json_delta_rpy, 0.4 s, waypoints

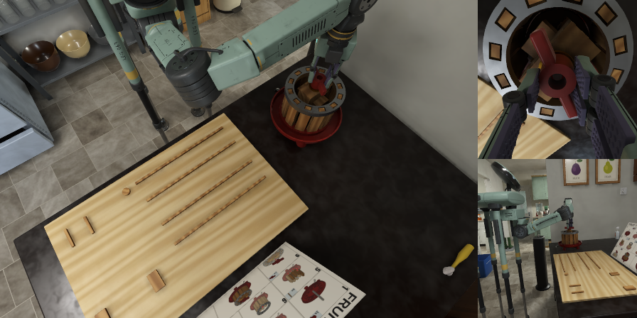R 594 337 981, 0 0 -100, 62 79 -1, 33. Base. Camera 938 -102 1551, -36 19 -91, 46 89 0

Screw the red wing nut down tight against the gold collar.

{"arm": {"position": {"x": -0.1, "y": 0.8, "z": -0.2}, "rotation": {"roll": -0.1, "pitch": -0.1, "yaw": -39.5}, "grip": 0.00}, "base": {"forward": -0.1, "left": 0.1, "turn_left": 0.0}}
